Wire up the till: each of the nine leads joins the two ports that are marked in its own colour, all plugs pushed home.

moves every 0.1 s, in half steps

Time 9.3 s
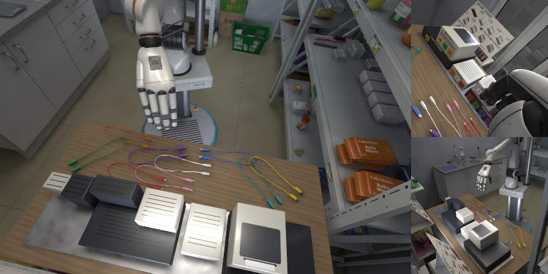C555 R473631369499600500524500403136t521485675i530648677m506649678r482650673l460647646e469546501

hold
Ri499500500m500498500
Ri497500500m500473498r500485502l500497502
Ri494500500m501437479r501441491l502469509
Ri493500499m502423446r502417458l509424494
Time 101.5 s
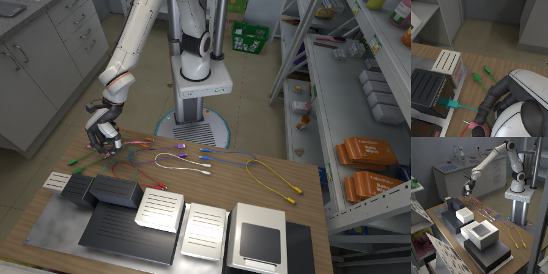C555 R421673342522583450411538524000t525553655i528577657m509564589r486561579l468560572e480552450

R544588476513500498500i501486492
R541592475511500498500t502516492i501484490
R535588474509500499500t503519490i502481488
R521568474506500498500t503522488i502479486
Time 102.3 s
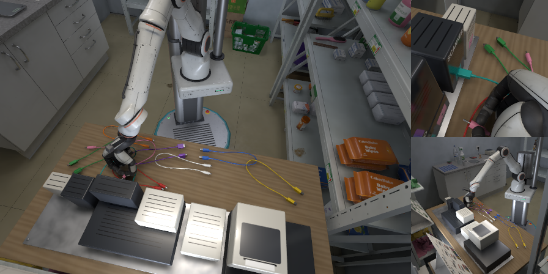C555 R430697333524587457411538527000t525553655i526577657m509564589r486561579l468560572e475563430

Rt503521489i504480487m500500498r499501499l500500499
Rt503517492i504484490m500501497r499502497l500501498
Rt502512494i502487492r500501498
R499496503m499500500l501500500
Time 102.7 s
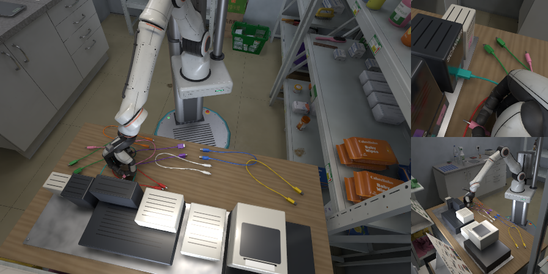C555 R429697333524587457411538527000t525553655i526577657m509565586r486562577l468561570e476563430

R498496504m500499502r500500501l501499501
hold
hold
hold
hold
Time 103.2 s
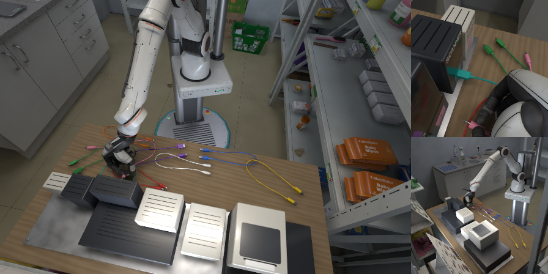C555 R429696334524587457411538527000t525553655i526577657m509564588r486562578l468560571e475563430

hold
hold
Ri503488493m500500501r500499501l501500501
hold
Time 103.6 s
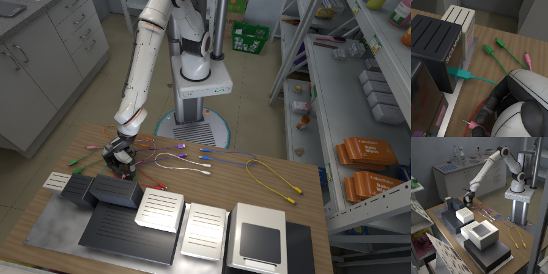C555 R429696334524587457411538527000t525553655i526577657m509564588r486562578l468560571e475563430

R500498500501500502500
R498496494503496505500
R498494487504492507500
R496492479507488510500
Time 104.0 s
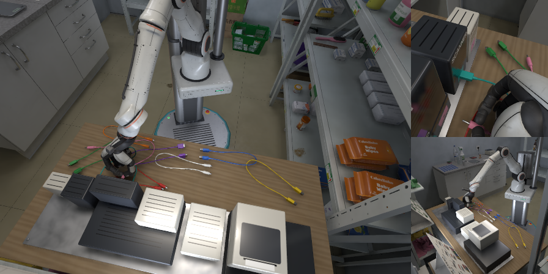C555 R429696332523589460410535525000t525553655i528577657m509564589r486561579l469560572e476564429

R495492474509486513500
R494494473510484515500
R495494474509486513500t502513493i501486491
R497496481507490510500t502512494i500487492
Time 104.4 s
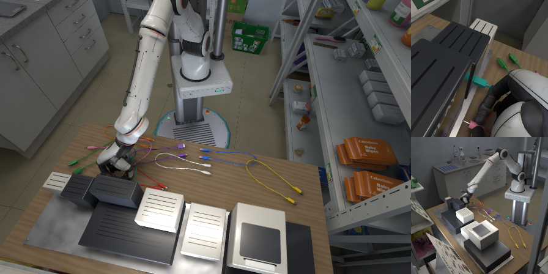C555 R427695327518593469404524517000t525553655i529577657m509564589r486561579l469560572e476567425

R498498487504492507500
R501498494
hold
R501496502498500501500
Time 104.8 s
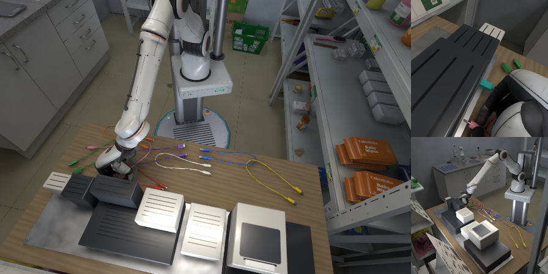C555 R427695325516594472403521514000t525552655i526577657m509564589r486561579l469560572e476568423

hold
hold
hold
R499500503498498501500
R499500503496494501500
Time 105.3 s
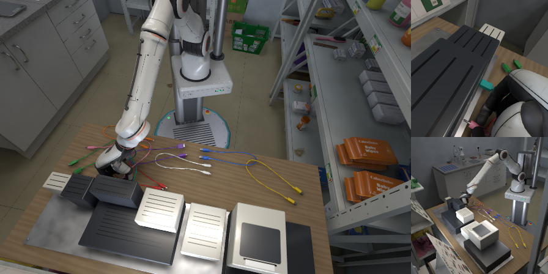C555 R427695325516594471403520513000t525552655i526577657m509564589r486561579l469560572e477568423

R498500501
R498498497
R499498496i503488493
R499498496
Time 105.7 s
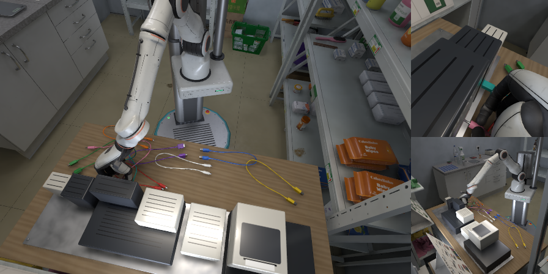C555 R426696324517594470403521511000t525552655i526577657m509564589r486561579l469560572e476568423

hold
Rt502514493i502486491
Rt502516492i501484490
Rt503519490i501481487
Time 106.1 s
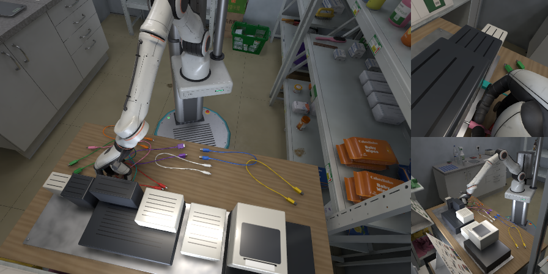C555 R426696324517594470403521511000t525553655i532578658m509564589r486561579l469560572e476568423

Rt503521488i499478484
Rt505523487i501475482
Ri504477484
Rt505519490i504481488m500501498r499501498l500500499
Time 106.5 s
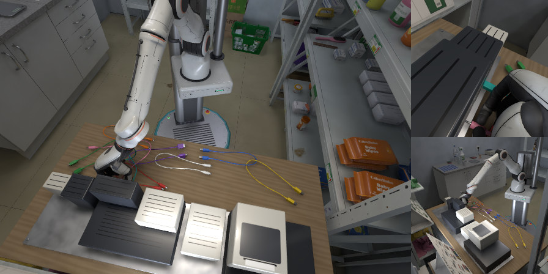C555 R426696323517594470403521511000t524553655i526577657m509564589r486561579l469560572e476568423

Rt504514493i503485491m500501497l500501498
Rt504511494i503487492m500500498l500500499
Rm500499501l501500501
Rt504512494r500500501
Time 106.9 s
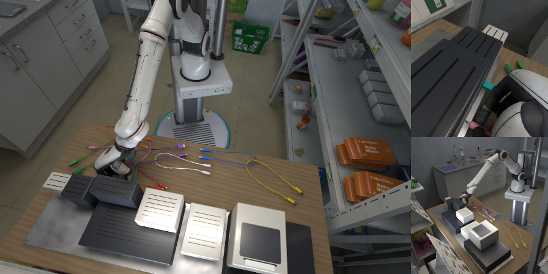C555 R426696324517594470403521511000t524553655i527577657m509565587r485562578l468560570e476568423

R499498498
hold
Rt504514494i502486492m500500501l501499501
R500498500t504516492i502484490
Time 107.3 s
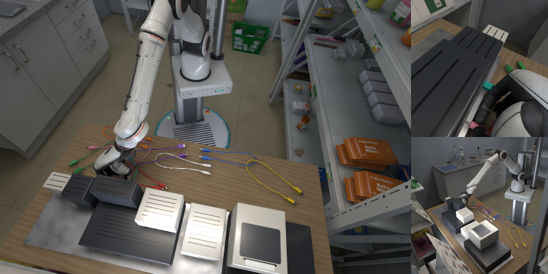C555 R426696323517594470403521511000t525553655i529578657m509564588r485562579l468560572e476568423

Rt504519490i502481487
Rt505521488i502478485
Rt506524486i505477484
Rt506526484i506475482
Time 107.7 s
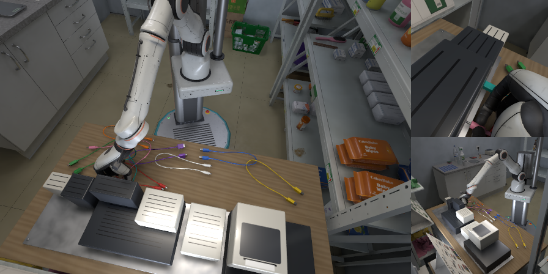C555 R426696323517594470403521511000t524553655i526577657m509564589r485562579l468559572e476568423

hold
hold
R500498500
R501498497503500501500
R498498494503502501500
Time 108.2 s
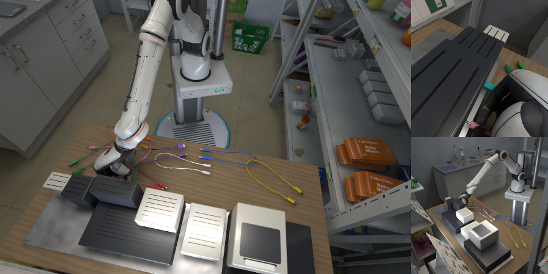C555 R426696323516594471403520511000t524553655i526577657m509564589r485562579l468559572e476569422

R499498491502502499500
R499498491502502499500
R498498494
R498498494503500501500
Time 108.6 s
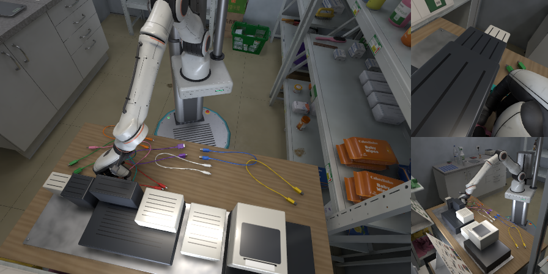C555 R426696322516595472403520512000t524553655i526577657m509564589r485562579l468559572e476570421

R498498494
R498498494
hold
hold
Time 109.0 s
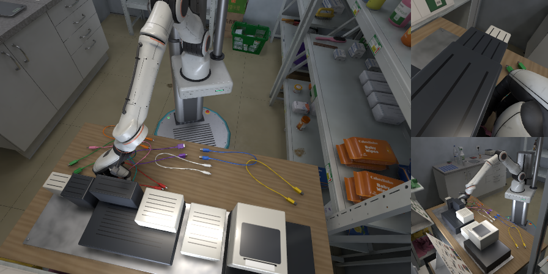C555 R426696322516595473403520512000t524553655i526577657m509564589r485562579l468559572e476570421

hold
hold
R499498496500500493500
R497500495499500484500
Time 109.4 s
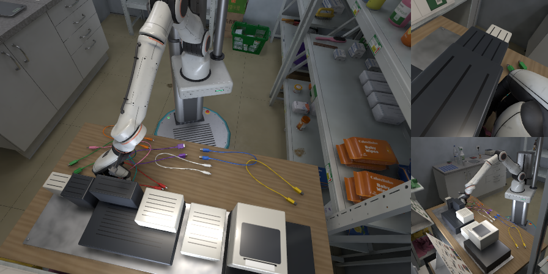C555 R426696321519594472404524513000t524553655i526577657m509564589r485562579l468559572e475571421

R497500495498500482500
R498498494497500485500
R499498496502500503500
R501496497504500521500
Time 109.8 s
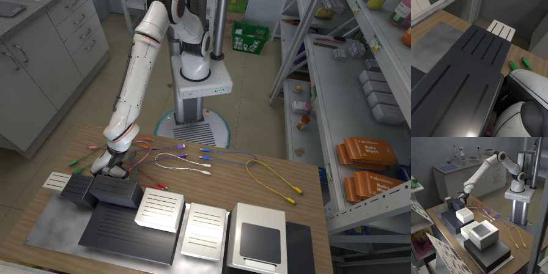C555 R426696321525593472405529513000t524553655i526577657m509564589r485562579l468559572e473571421

R502496496503500519500
hold
hold
R499498496
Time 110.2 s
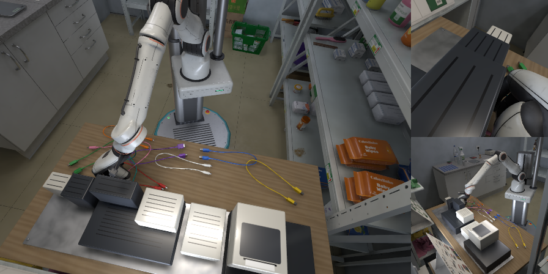C555 R426696321517595473403521513000t524553655i526577657m509564589r485562579l468559572e476571420

R500498493
hold
hold
R499498491
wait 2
R499498496t504514493i503486492
R501498502t500499500i500499500
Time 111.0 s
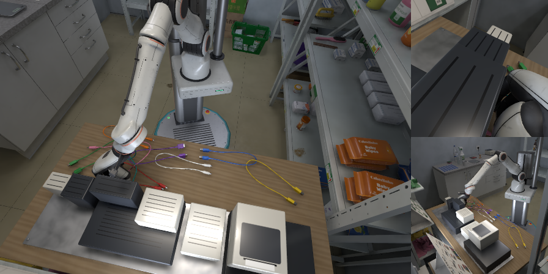C555 R426696321517595473403521513000t524553655i526577657m509564589r485562579l468559572e476571420

Ri500501500
Rt500498500i499502500
R501500502t500498500i500502500
Rt500497500i499503500
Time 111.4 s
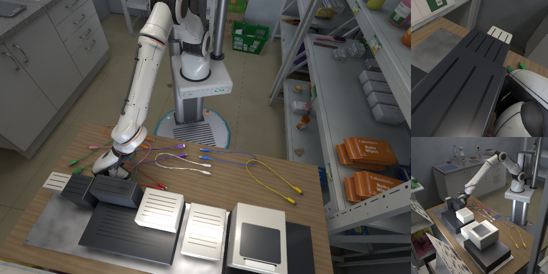C555 R426695320517595473403521513000t524551655i526579657m509564589r485562579l468559572e476571420

Rt500492500i499510500m500498506r500498505l501498504
Rt501494500m500497510
Rt500498500i499505500m500497511r500497509l501497508
Rm499500509r500500506l500499505
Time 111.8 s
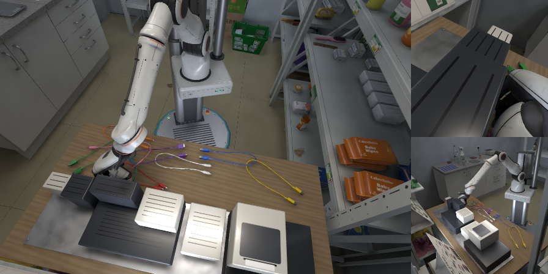C555 R426696321517595473403521513009t524544655i525589657m509561599r486559585l469557577e476571420

Rt500501500m499501506r500501505l501499503
Rm500500503r500500503l501500502
R501494504m500501502l501500502
R498478516m500501502r500499502l501500502
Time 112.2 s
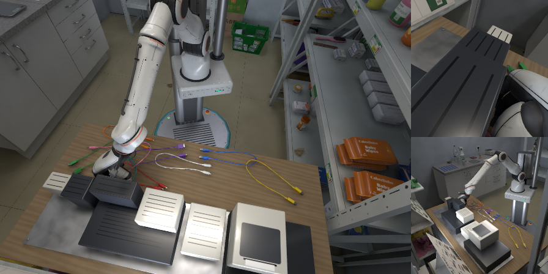C555 R426696321517595473403521513008t524545655i525589657m509561604r486559590l469556581e476571420

R496458529r500499502l501500503
R498434540
R504422545r500499502
R507414546r500499501
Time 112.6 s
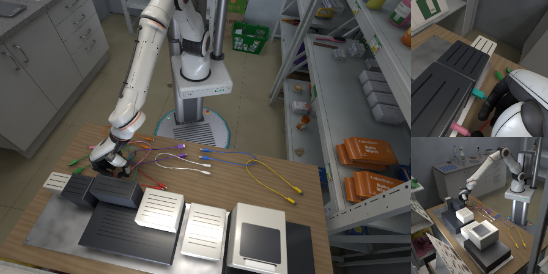C555 R425686327516595473403521513009t524545655i525589657m509562605r486558593l470556584e478563430

R510414544
R511414541
R511412541
R511410541
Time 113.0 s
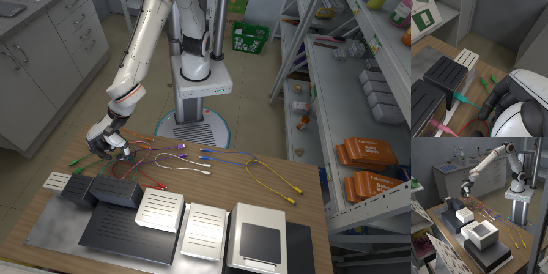C555 R427665337516595473403520513009t524545655i525589657m509562605r486557594l470556584e482554443

R512410543
R513412542
R512414540
R511414538
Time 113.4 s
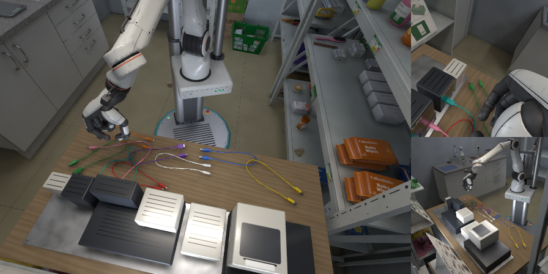C555 R430646345516595473403520513009t524545655i525589657m509562605r486557594l470556584e487549456

R511416538
R508432530
R507452522
R504476509
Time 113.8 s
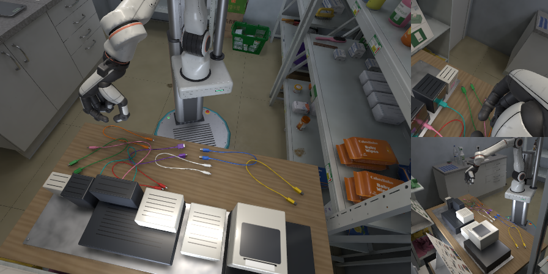C555 R431632352516595473403520513009t524545655i525589657m509562605r486557594l470556584e490547465

R502490503
hold
hold
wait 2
R500500500
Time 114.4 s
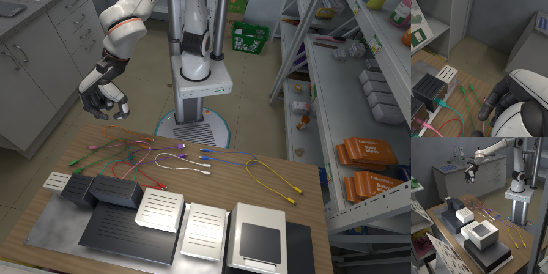C555 R432631352516595473403520513009t524545655i525589657m509562605r486557594l470556584e490546465

hold
hold
hold
R501502502
R501508502e501510502
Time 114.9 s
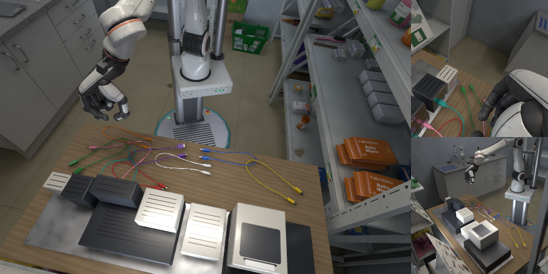C555 R432632352516595473403520513009t524545655i525589657m509562605r486557594l470556584e490547465

R501518502e501520502
R501528502e501530502
R501538502e500538500
R500546500e500542500
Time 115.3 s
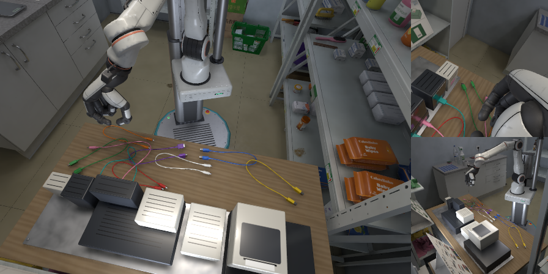C555 R432639352516595474403520513009t524545655i525589657m509562605r486557594l470556584e490553465

R500550500e500542500
R499548503e500542500
R499542503e501542502
R501538502e501540502
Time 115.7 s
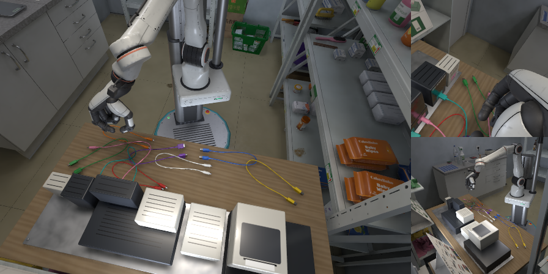C555 R431649352516595473403520513009t524545655i525589657m509562605r486557594l470556584e490562465

R501540502e500540500
R501538502e500540500
R500536500e500540500
R500538500e500540500
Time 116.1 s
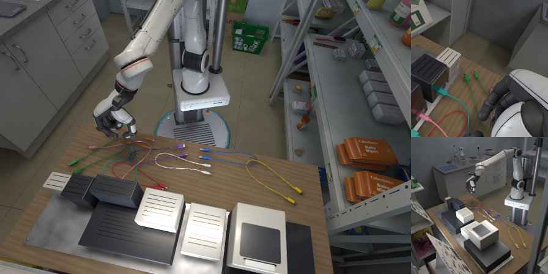C555 R432658352516595473403520513009t524545655i525589657m509562605r486557594l470556584e490570465

R501540502e500540500
R501538502e501540502
R501538502e501540502
R500536500e501540502
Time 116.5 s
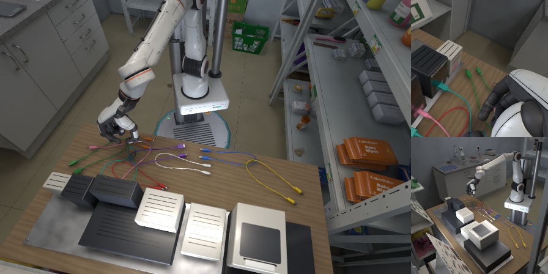C555 R432665352516595473403520513009t524545655i525589657m509562605r486557594l470556584e490579465

R500538500e500542500
R501540502e500542500
R499542503e501542502
R499540503e501540502
